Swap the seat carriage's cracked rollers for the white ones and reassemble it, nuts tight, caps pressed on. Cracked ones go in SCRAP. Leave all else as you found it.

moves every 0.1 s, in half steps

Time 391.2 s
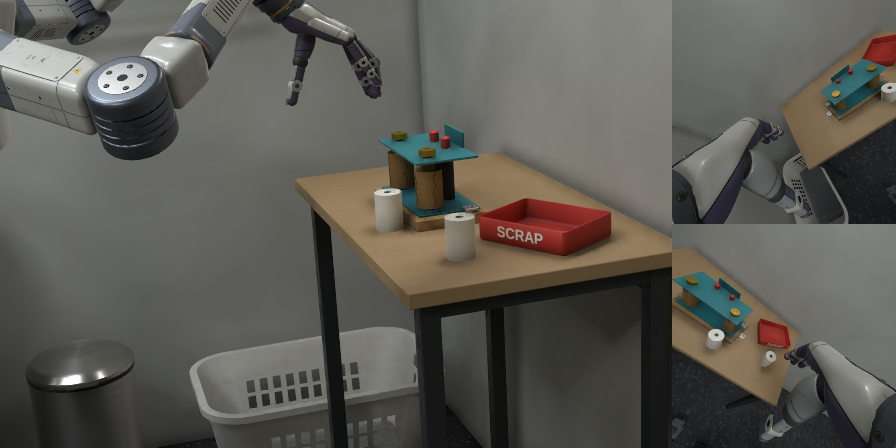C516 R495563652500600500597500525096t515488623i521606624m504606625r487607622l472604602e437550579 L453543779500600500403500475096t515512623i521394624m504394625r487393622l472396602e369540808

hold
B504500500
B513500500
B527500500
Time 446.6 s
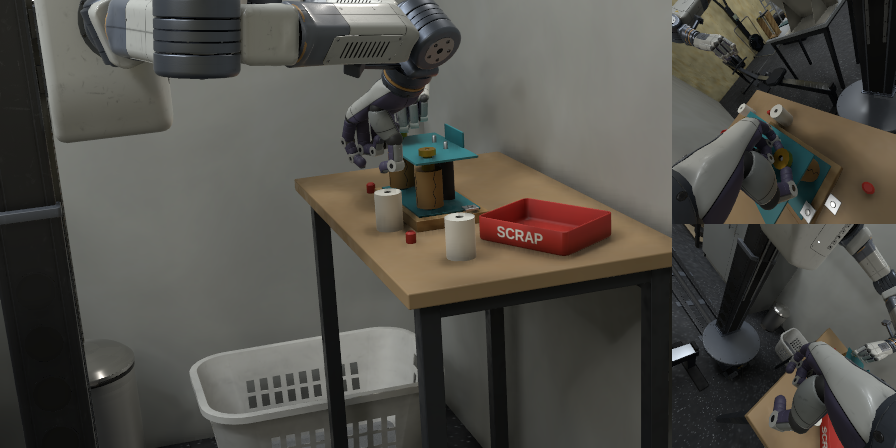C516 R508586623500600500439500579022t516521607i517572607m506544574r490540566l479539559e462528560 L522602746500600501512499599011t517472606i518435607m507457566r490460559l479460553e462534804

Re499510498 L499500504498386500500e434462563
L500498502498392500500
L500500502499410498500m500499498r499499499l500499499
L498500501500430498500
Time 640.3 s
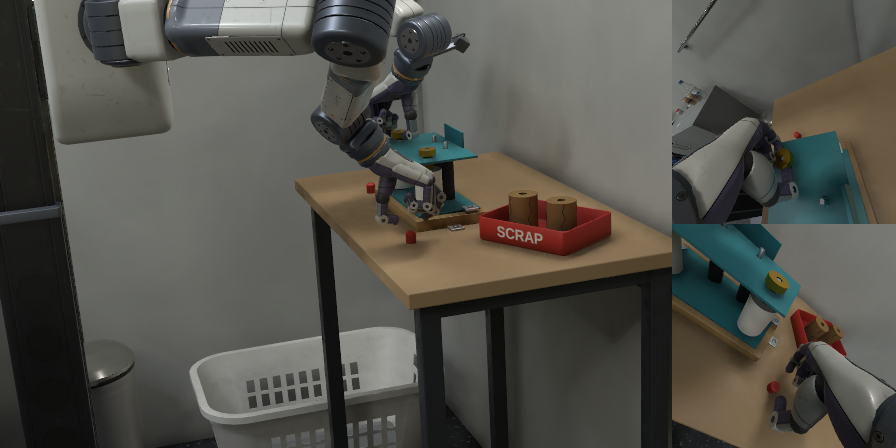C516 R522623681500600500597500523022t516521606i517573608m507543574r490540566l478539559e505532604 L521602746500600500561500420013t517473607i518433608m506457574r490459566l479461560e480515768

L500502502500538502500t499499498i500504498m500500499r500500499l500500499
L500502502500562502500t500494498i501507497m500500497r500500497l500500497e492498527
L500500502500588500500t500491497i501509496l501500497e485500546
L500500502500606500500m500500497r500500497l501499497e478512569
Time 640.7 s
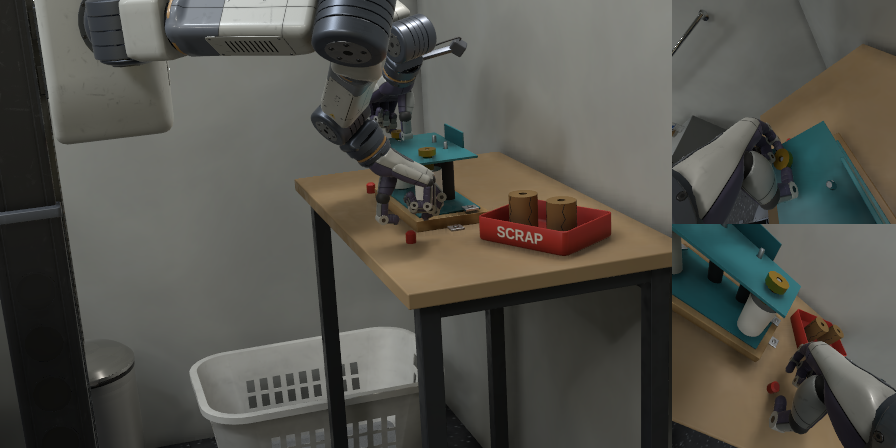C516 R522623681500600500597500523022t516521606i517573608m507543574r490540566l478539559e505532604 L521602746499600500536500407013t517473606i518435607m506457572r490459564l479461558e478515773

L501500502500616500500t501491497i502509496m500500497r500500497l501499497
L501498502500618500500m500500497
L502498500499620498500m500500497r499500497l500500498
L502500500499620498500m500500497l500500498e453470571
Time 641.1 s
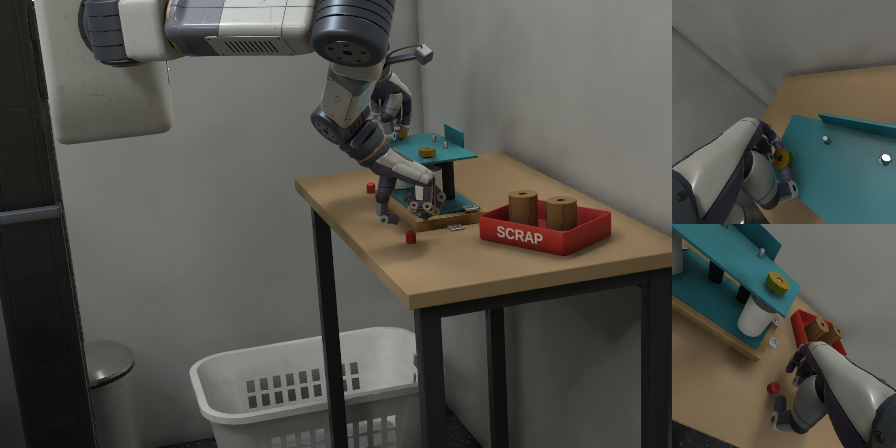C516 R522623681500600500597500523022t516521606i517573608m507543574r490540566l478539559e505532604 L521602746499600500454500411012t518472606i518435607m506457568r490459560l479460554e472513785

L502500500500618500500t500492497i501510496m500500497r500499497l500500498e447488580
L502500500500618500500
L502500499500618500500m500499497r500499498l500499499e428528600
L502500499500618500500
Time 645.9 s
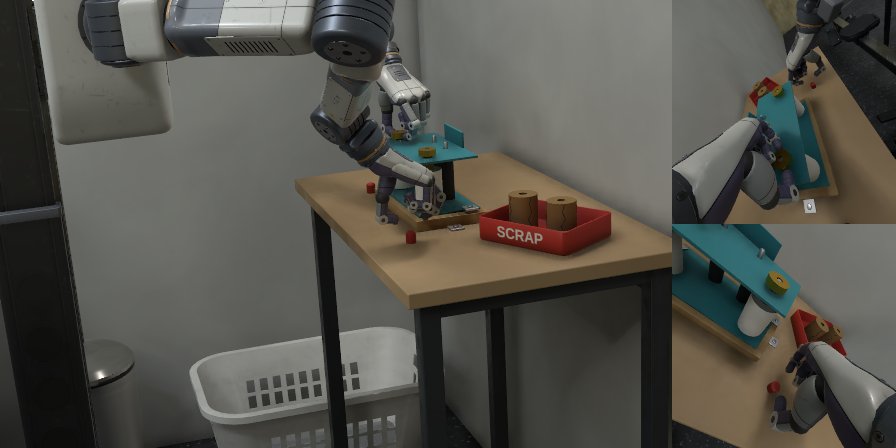C516 R522623681500600500597500523022t516521606i517573608m507543574r490540566l478539559e505532604 L522602746500600501444499583019t517477607i517430607m506456574r490460566l478460558e451525814

L500498502500438500500l500500501e506428483
L498500500500442500500e499462494
L498500500498444500500e495502505
L498500500498444500500e493538513
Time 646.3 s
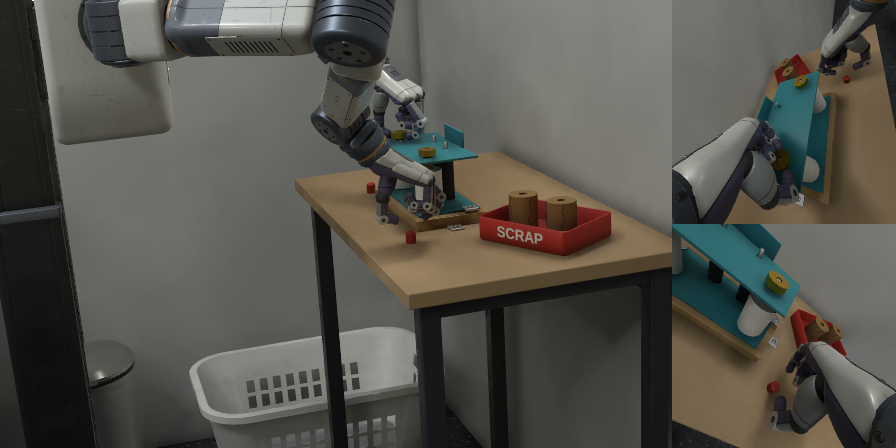C516 R522623681500600500597500523022t516521606i517573608m507543574r490540566l478539559e505532604 L522602746500600501417499556019t517477607i517430607m506456574r490460566l478461559e451517812

L500500502500434500500e492560517
L500500502500416500500
L501500502500400498500
L502498500500386498500e550526460
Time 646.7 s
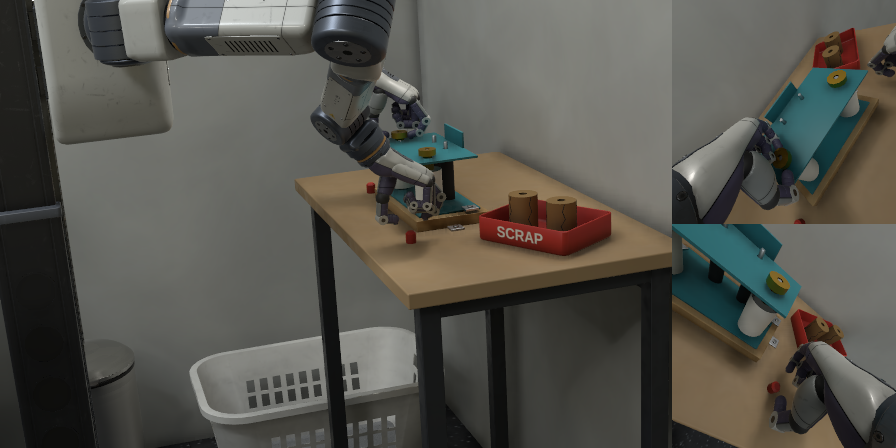C516 R522623681500600500597500523022t516521606i517573608m507543574r490540566l478539559e505532604 L522602747499600500400499508019t517477607i517430607m506456574r490460566l478461559e451527813

L500500498500380500500
L499500498502374500500e577518425
L499500498502374500500
L499500498502374500500e569526413
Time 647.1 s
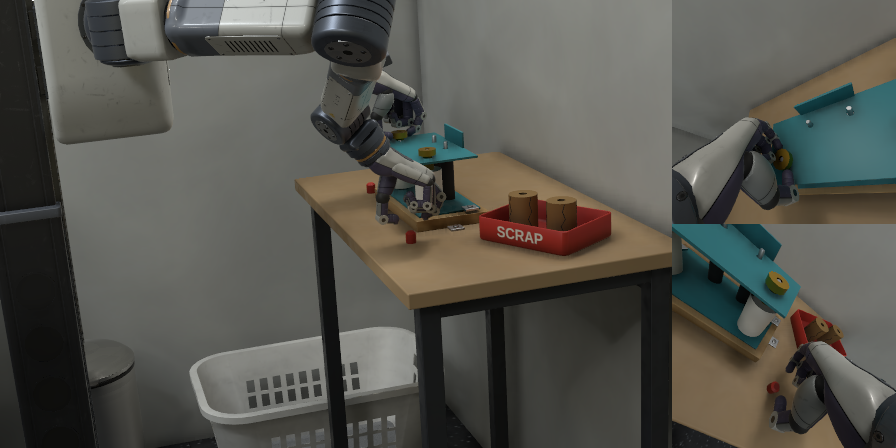C516 R522623681500600500597500523022t516521606i517573608m507543574r490540566l478539559e505532604 L522602747500600499418500443019t517477607i517430607m506456574r490460566l478461559e464531801

L497502497501374502500e561522414
L497502497501374502500e558486411
Re500502500 L497502497501374502500e550458409
L500498498501374502500e539462419
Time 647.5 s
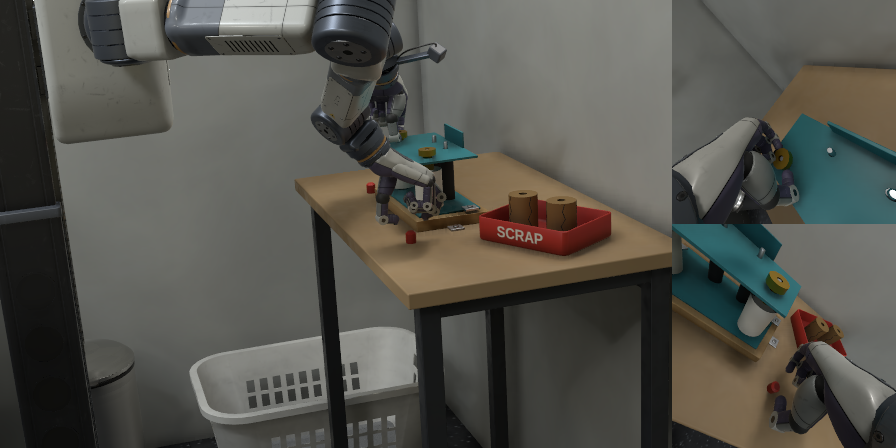C516 R522623681500600500597500523022t516521606i517573608m507543574r490540566l478539559e505532604 L521603746500600500496500400019t517477607i517430607m506456574r490460566l478461559e475530785

L501498496500384502500e527484438
L501498496500416502500e515494460
L499502496500448502500e513446452
L498502500500466500500e510410439
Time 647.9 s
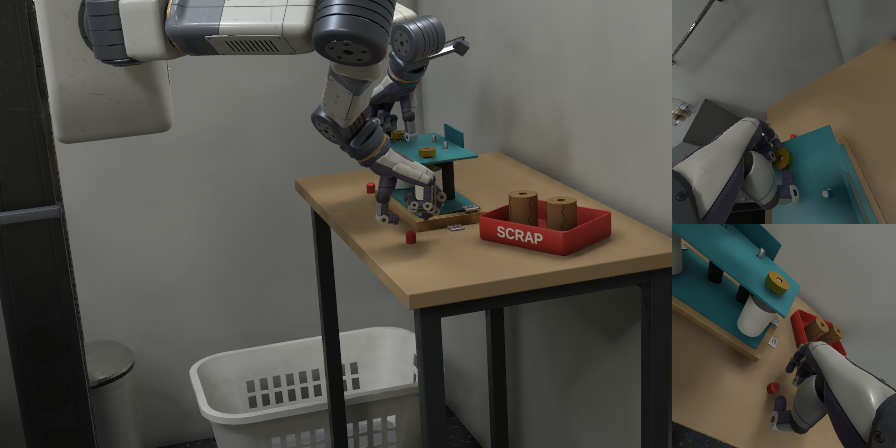C516 R522623681500600500597500523022t516521606i517573608m507543574r490540566l478539559e505532604 L521603746499600500553500415019t517477607i517430607m506456574r490460566l478461559e479526775

L502496500500472498500e506410438
L502496500500482500500
hold
hold
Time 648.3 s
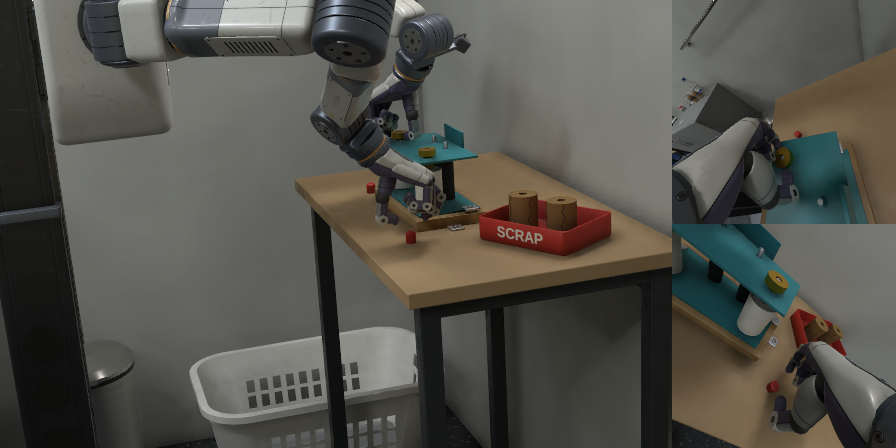C516 R522623681500600500597500523022t516521606i517573608m507543574r490540566l478539559e505532604 L521602745500600500563500423019t517477607i517430607m506456574r490460566l478461559e480515767

hold
L500500500500502500500t500497500i500502501
L498500500500506500500t500495500i500504501
L500500500500512500500i500505500
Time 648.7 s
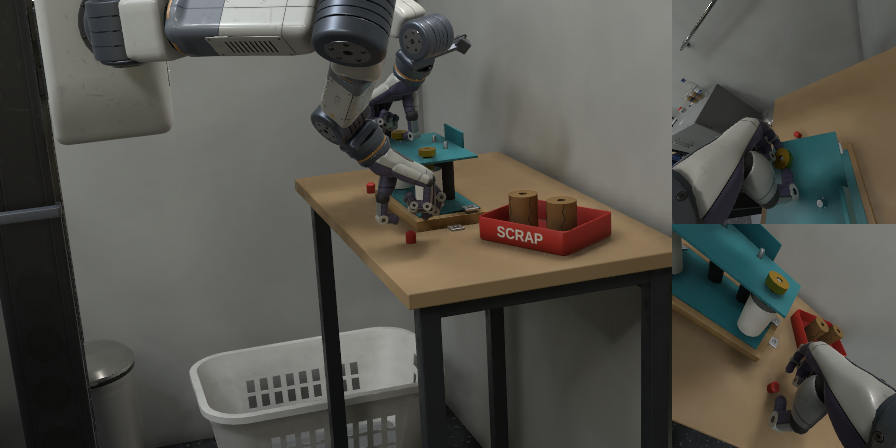C516 R522623681500600500597500523022t516521606i517573608m507543574r490540566l478539559e505532604 L521602746499600500562500422015t517475607i517432608m506456574r490460566l478461559e480515767

L500500502500520500500t501497500i501505500
L500500502500538500500t500501499i500502499e496500518
L500500502500562500500t500497498i501505498m500500498r500500498l501500499e492506535
L500500502500588500500t500492497i502508496m500500497r500500497l501500497e485512554
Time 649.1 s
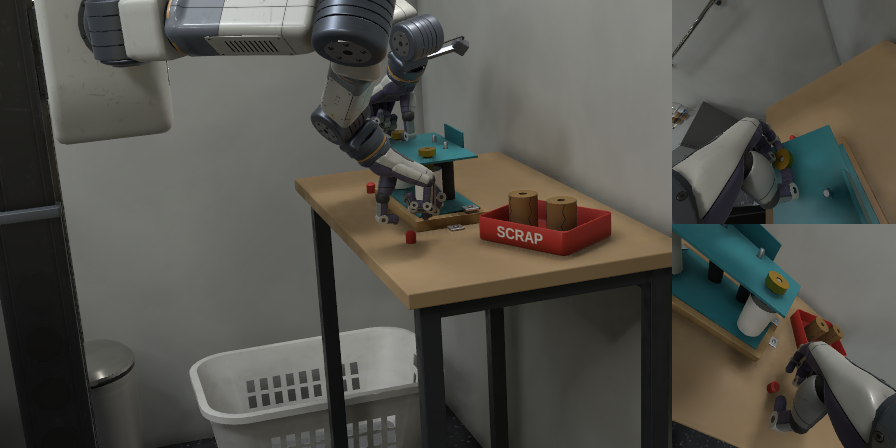C516 R522623681500600500597500523022t516521606i517573608m507543574r490540566l478539559e505532604 L521602746499600500542500409014t517474606i517434608m506456573r490460566l479461559e479515770

L501500502498606500500t500491497m500500497e478512569
L501500502499616498500t501490497i502510496m500500497r500500497l501500497
L501498502500620498500m500500497r500500497
L502498500500618498500m500500497l500500498
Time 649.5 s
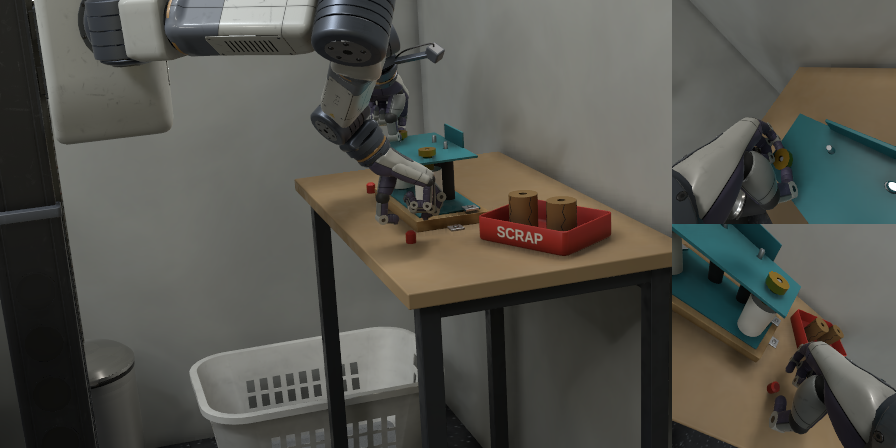C516 R522623681500600500597500523022t516521606i517573608m507543574r490540566l478539559e505532604 L521602746500600500471500404012t517473606i518435608m506456569r491460562l479460555e474514782

L504500501500618500500m500500497r499500497l500500498
L504500499500618500500
L502500500500618500500m500500497r500499497l500499498e436502592
L502500499500620500500e428524596
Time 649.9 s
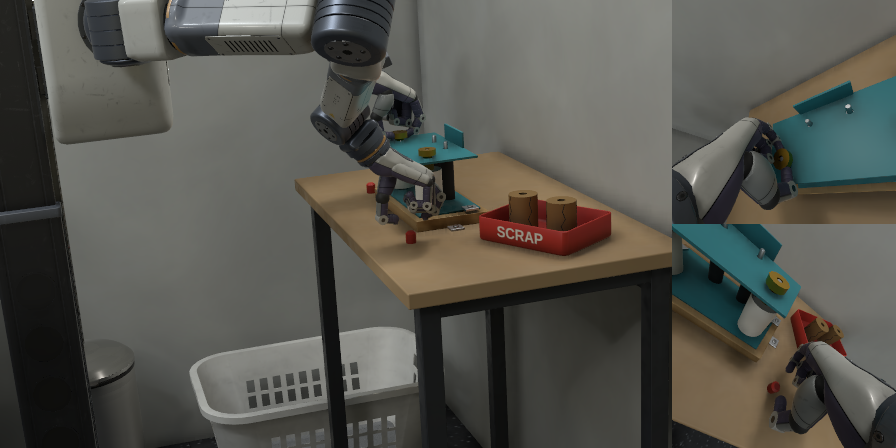C516 R522623681500600500597500523022t516521606i517573608m507543574r490540566l478539559e505532604 L521602747499600500412500452012t517472607i518435608m506456566r490460559l479460553e464512797

L502500499500616500500m500500497r500499498l500499498
L502500499500614500500
L501500496498608500500e463472526
L501500496498588500500m500499499r500499499l500499499
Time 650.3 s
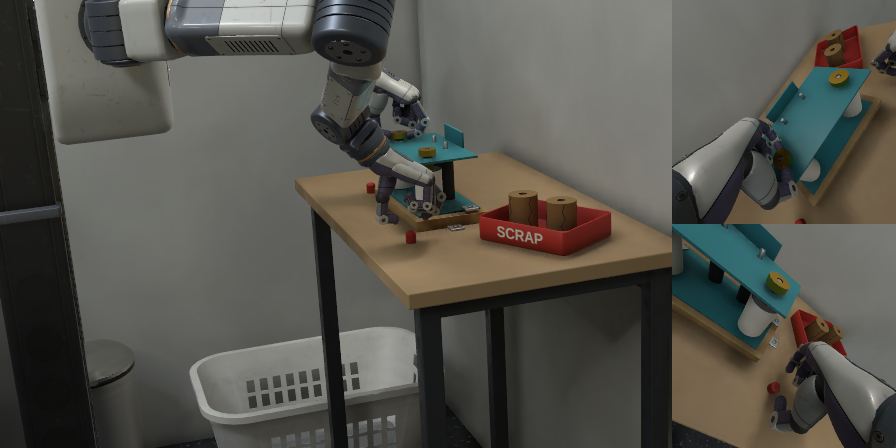C516 R522623681500600500597500523022t516521606i517573608m507543574r490540566l478539559e505532604 L522602747499600501403499524012t517472606i518435608m506456563r490459557l478459551e454512809

L501500496498564500500
L499500496500546500500
L499500498500540500500r499498499e508478483
L500500498500540498500e498516508
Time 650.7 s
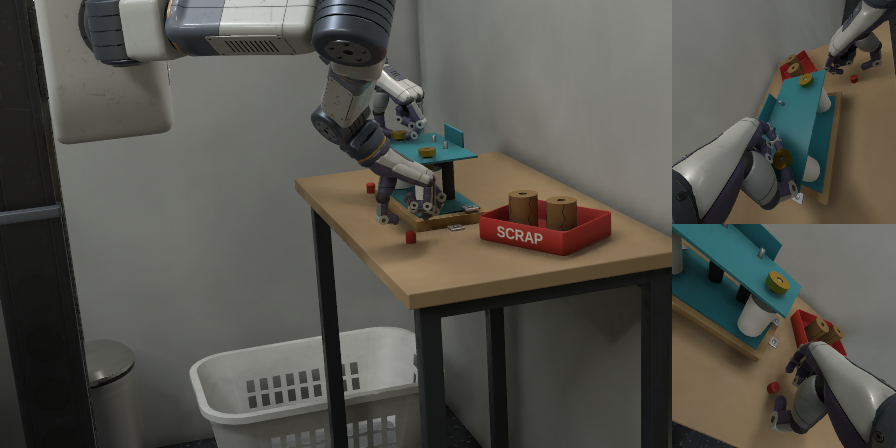C516 R522623681500600500597500523022t516521606i517573608m507543574r490540566l478539559e505532604 L522602747500600501418499557012t517472607i518435608m506455562r490458556l478458551e454505805

L501500496500540500500
L501500496500546500500e479596548
L501500496500558502500e482622543
L499500498500568500500e487626530
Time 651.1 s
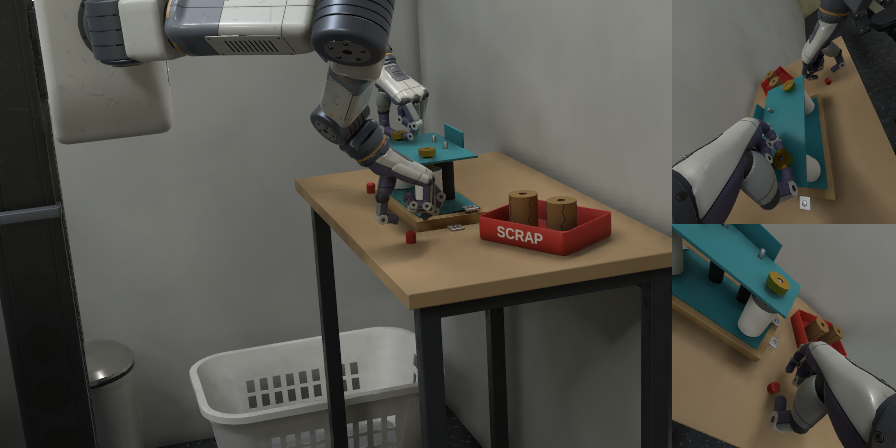C516 R522623681500600500597500523022t516521606i517573608m507543574r490540566l478539559e505532604 L522602746500600501438500579012t517473607i518435608m506455562r490457556l478458551e451520812

L499500496500578500500
L499500498500594500500
L499500496500608502500
L497500495500616502500
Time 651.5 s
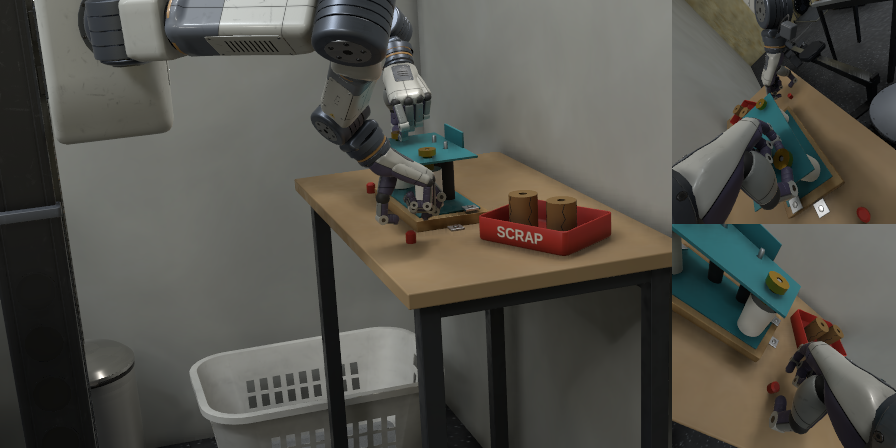C516 R522623681500600500597500523022t516521606i517573608m507543574r490540566l478539559e505532604 L522602746500600501491499600012t517472607i518435608m506455562r490457556l478458551e455536810

L497500497500618500500
L497500497500620500500e572512412
Re499504498 L497500497500622500500e572496404
L496500499502622500500e566486402
